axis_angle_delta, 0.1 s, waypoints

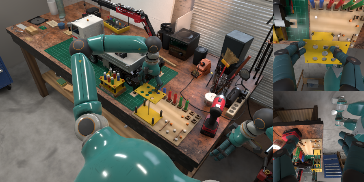R 360 -191 989, 4 33 -94, -99 12 0, 110, tips 0 -64 146, 12 63 147, -12 63 147. L 468 216 1014, 1 2 -100, -12 -99 -2, 66, tips 0 40 146, 12 -43 147, -12 -43 147. Base. Camera -227 -184 1735, 60 41 -69, 57 -82 0

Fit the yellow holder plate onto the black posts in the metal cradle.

right position: 0.0 0.0 -0.1; gripper: 10.9; thumb: 0.0 0.0 0.0; index: 0.0 0.0 0.0; middle: 0.0 0.0 0.0
left position: -0.2 0.2 -1.2; rotation: 0.04 1.00 0.01 0.6; gripper: 5.1; thumb: 0.0 -1.1 -0.2; index: 0.0 0.9 -0.1; middle: 0.0 0.9 -0.1
base: 0.0 0.0 0.0
